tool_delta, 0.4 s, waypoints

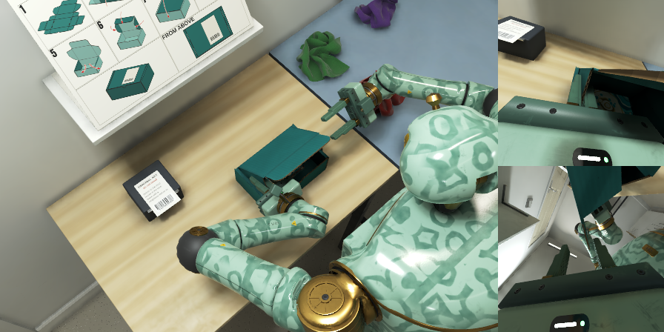R 180 1050 642, -76 1 -66, 47 71 -53, 46. L -14 1146 540, -62 35 70, 74 -3 67, 2. Base. Camera 1253, -3 89 45, 100 3 0

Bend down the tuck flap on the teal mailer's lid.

R498511556499498495474 L500500500500501500498 B500500500
